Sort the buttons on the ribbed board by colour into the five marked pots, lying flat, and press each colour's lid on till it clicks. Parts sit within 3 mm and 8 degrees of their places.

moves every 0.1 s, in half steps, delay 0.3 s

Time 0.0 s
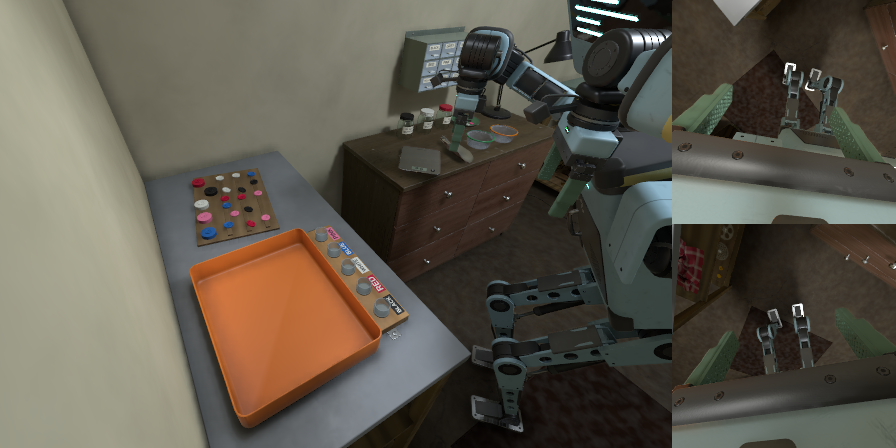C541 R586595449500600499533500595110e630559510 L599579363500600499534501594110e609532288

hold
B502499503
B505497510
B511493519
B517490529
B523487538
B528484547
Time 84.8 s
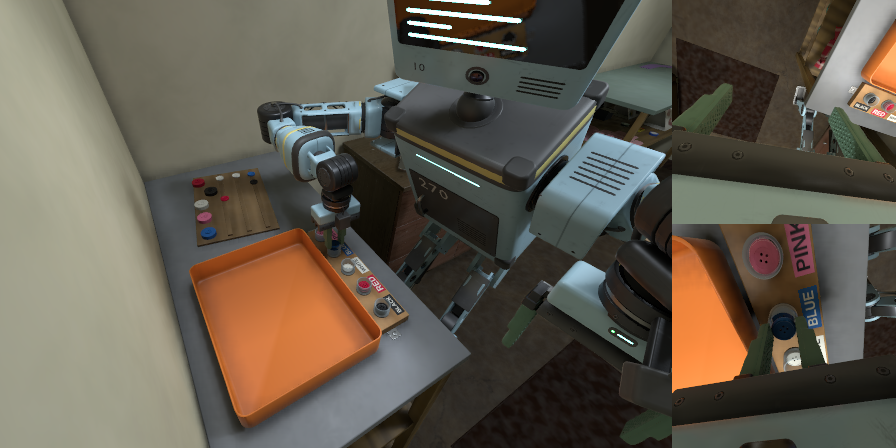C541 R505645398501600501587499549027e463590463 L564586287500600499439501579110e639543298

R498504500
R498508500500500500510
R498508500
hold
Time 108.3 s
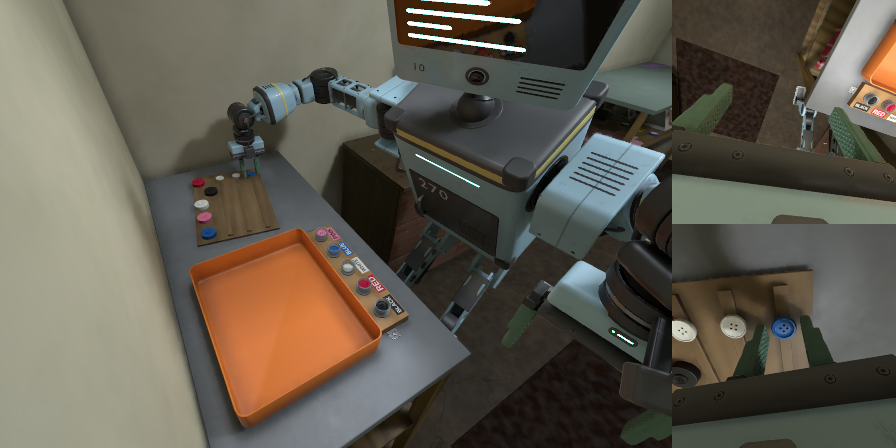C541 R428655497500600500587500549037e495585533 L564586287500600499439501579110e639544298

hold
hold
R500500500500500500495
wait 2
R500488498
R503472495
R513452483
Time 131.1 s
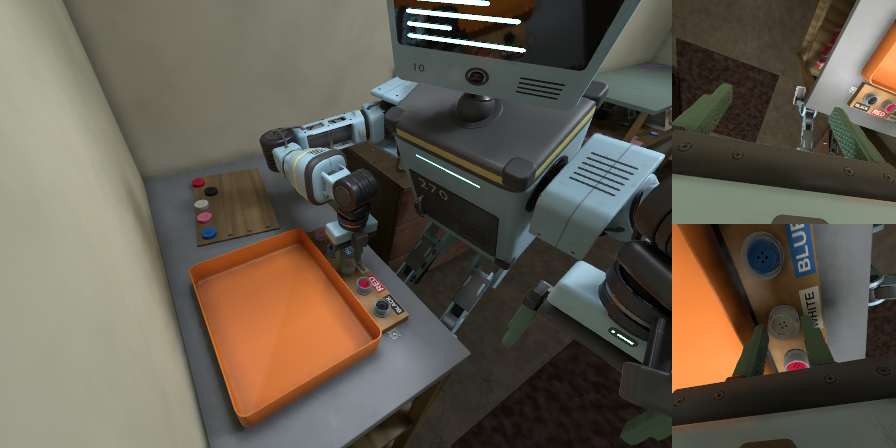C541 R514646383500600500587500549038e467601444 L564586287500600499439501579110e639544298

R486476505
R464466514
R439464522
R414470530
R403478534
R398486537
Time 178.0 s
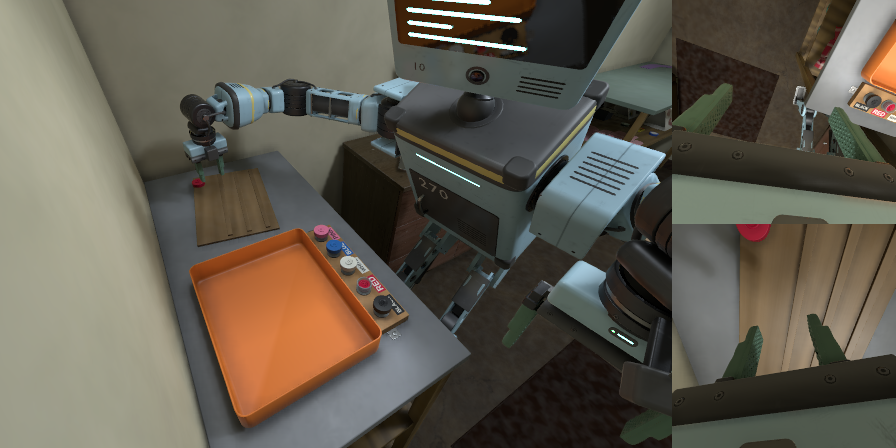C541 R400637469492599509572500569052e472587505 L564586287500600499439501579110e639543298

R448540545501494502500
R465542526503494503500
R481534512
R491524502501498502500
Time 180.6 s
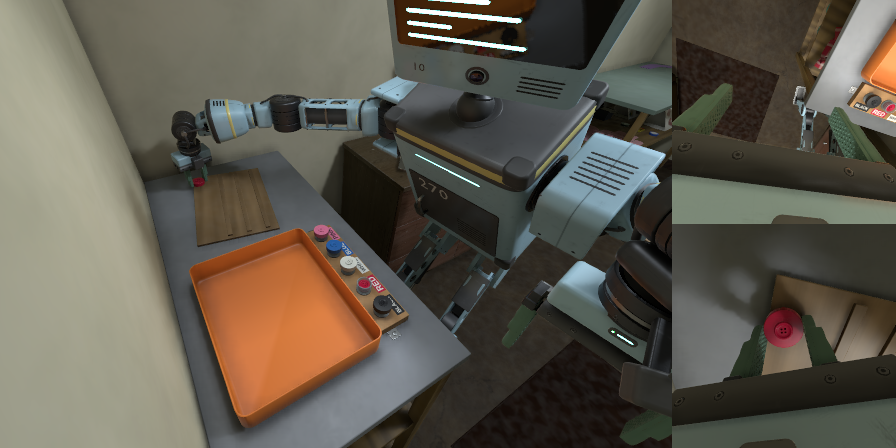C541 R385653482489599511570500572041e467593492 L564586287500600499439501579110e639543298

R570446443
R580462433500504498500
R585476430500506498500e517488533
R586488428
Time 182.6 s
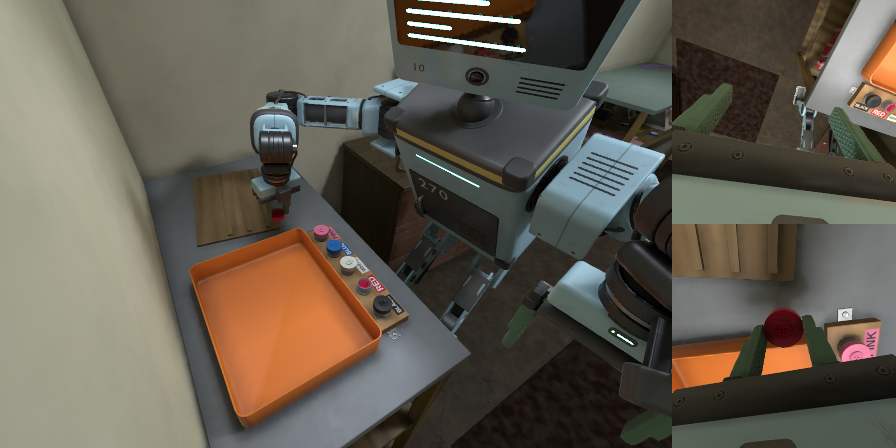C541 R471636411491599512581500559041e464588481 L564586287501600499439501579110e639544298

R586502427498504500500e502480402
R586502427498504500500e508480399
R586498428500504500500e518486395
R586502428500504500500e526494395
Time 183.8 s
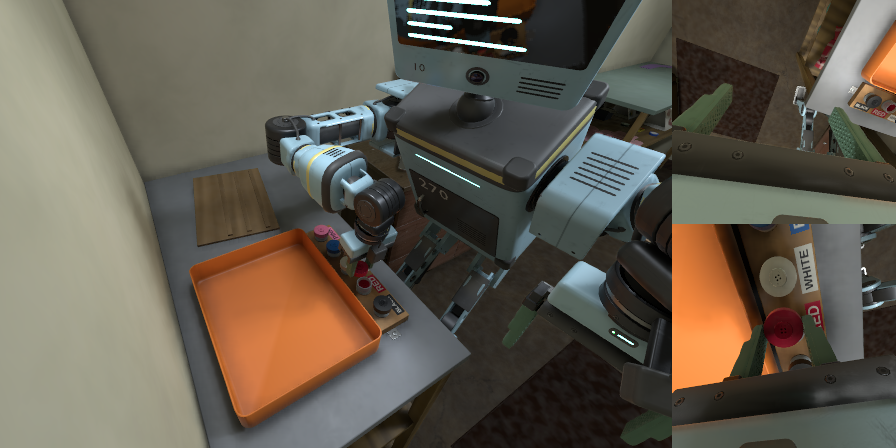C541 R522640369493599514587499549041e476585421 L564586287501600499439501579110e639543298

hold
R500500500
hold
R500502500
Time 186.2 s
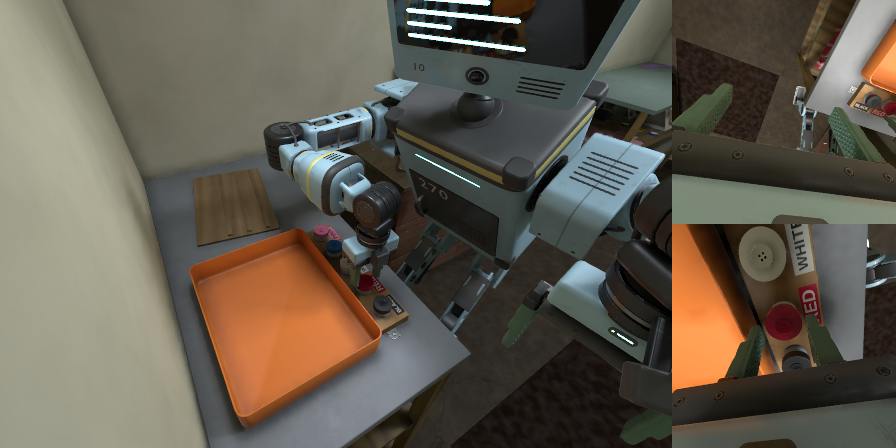C541 R523643368500600500587500549048e473589427 L564586287500600499439501579110e639543298

hold
hold
R500502500
R500506500
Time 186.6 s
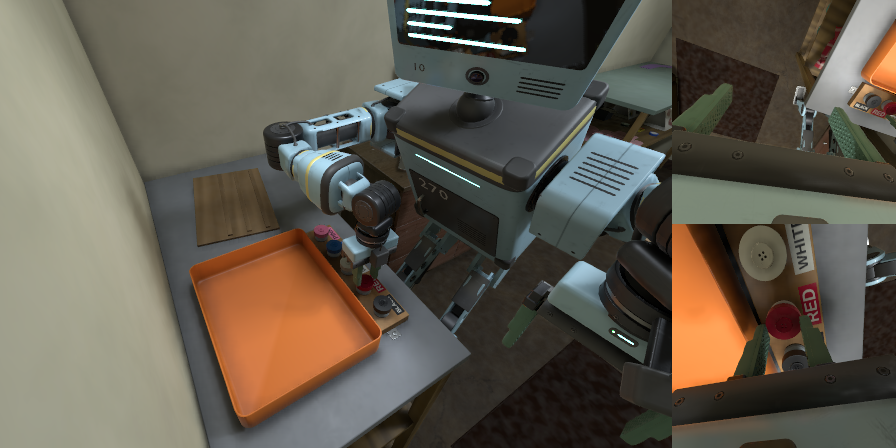C541 R523643368500600500587500549024e473589427 L564586287500600499439501579110e639543298

R500510500
R500514500
R500514500
R500516500
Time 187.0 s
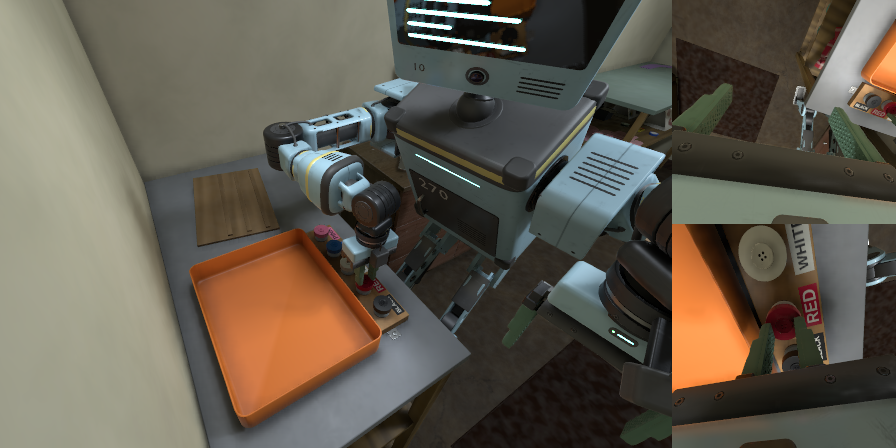C541 R523644368500600500587500549024e473590427 L564586287500600499439501579110e639543298

R500520500
R500522500
hold
hold
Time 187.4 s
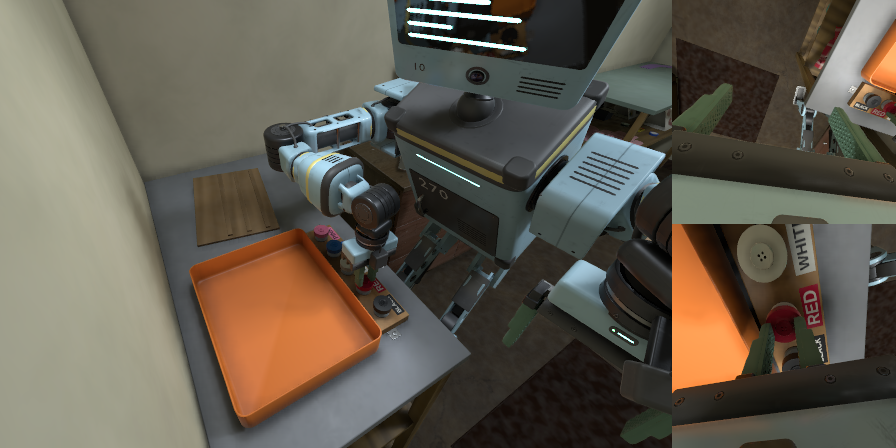C541 R523645368500600499587500549024e473591427 L564586287500600499439501579110e639543298

hold
R502510500
R502500500
R502490500
R502478500500500500540
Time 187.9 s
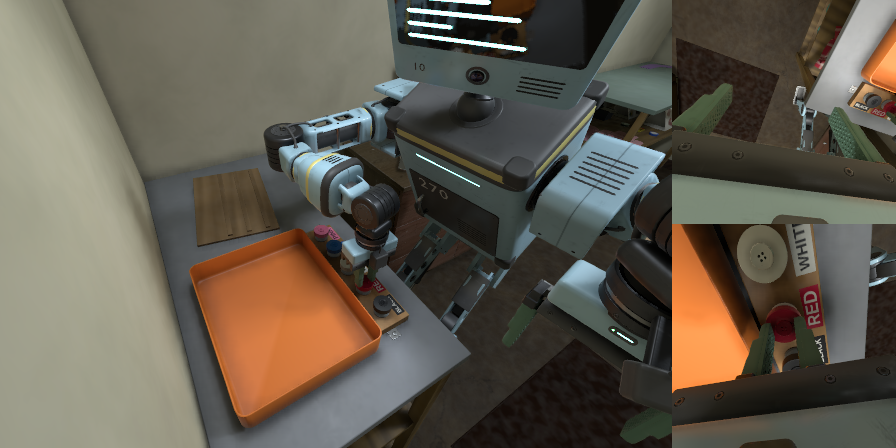C541 R523645368500600500587500549024e473591427 L564586287500600499439501579110e639544298

R500460500500500500540
R500444500500500500540e500462498
R500434500500500500540
R500434500500500500540
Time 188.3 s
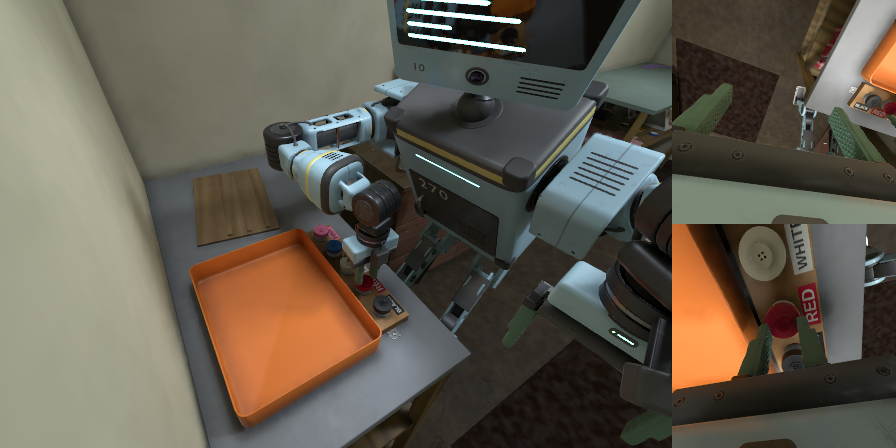C541 R523641368500600500587500549044e473588427 L564586287500600499439501579110e640544298

R500444500500500500537
R500456500
R500470500
R500482500
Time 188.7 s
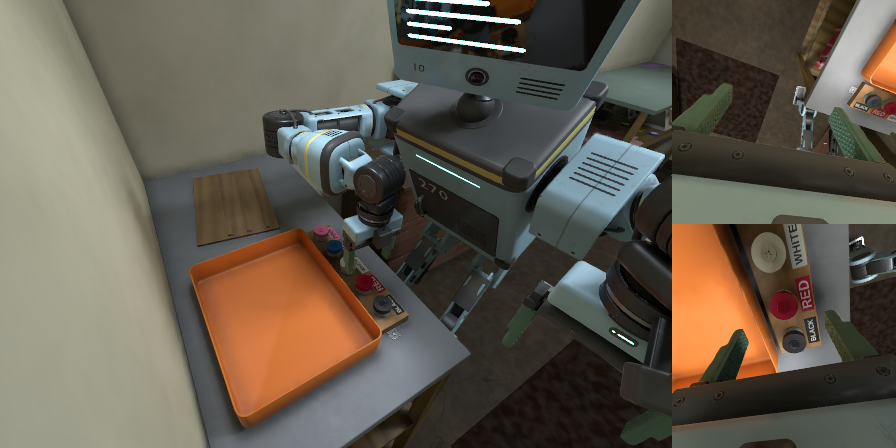C541 R523626368500600500587500549109e473580427 L564586287500600499439501579110e639544298

R500492500
hold
hold
hold
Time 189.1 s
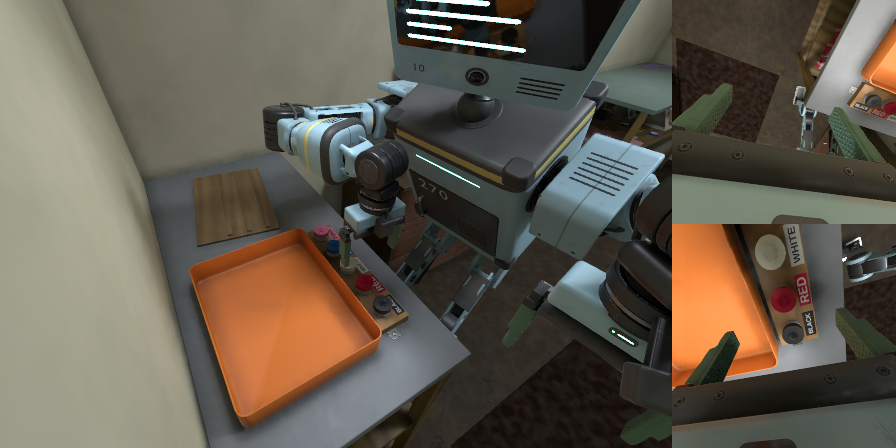C541 R523623368500600500587500549110e474578427 L564586287500600499439501579110e639544298

hold
hold
hold
hold
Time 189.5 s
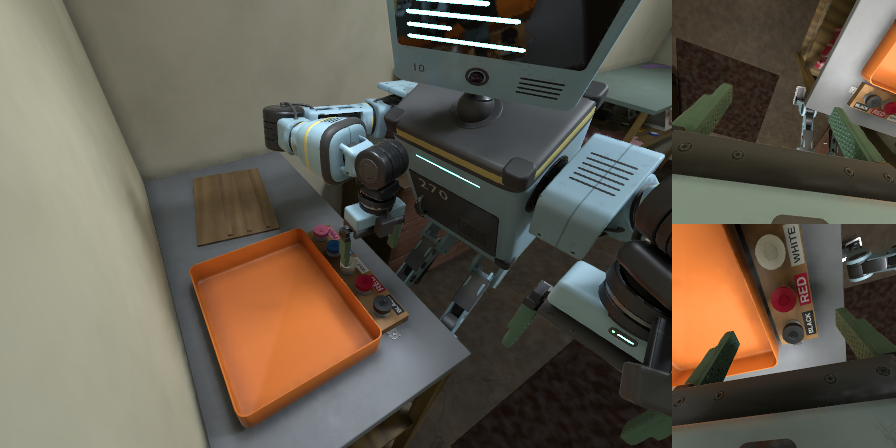C541 R523623368500600500587500549110e474578427 L564586287500600499439501579110e639544298

hold
hold
hold
hold
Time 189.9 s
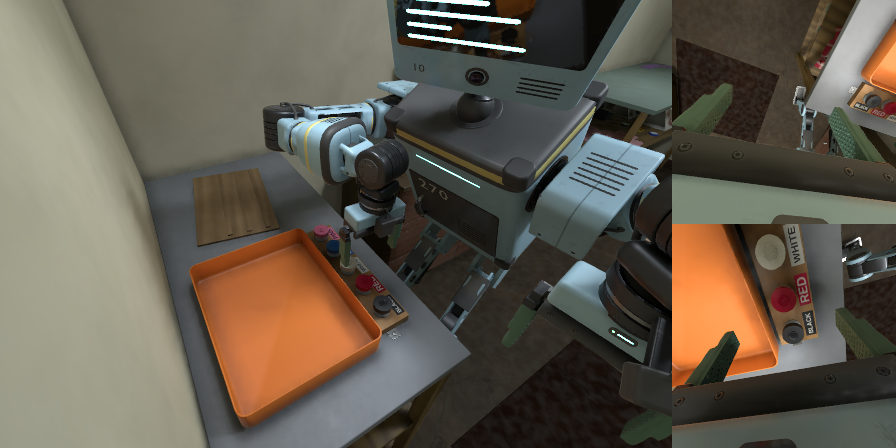C541 R523623368500600500587500549110e474578427 L564586287500600499439501579110e639544298

done
